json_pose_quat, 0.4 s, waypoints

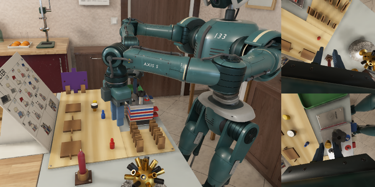R 425 -115 117, 0 0 -100, -97 25 0, 27. L 578 142 149, -1 0 -100, -7 100 0, 31. Base. Camera 785 733 522, -40 -82 -41, -90 43 2
{"right": {"position": [0.425, -0.115, 0.117], "rotation": [0.001, -0.613, 0.790, 0.001], "gripper": 0.027}, "left": {"position": [0.578, 0.142, 0.149], "rotation": [0.004, 0.034, -0.999, -0.002], "gripper": 0.031}, "base": [0.000, 0.000, 0.000]}

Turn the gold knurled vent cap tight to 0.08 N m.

{"right": {"rotation": [0.001, -0.407, 0.913, 0.002], "gripper": 0.000}, "left": {"position": [0.578, 0.142, 0.148]}}
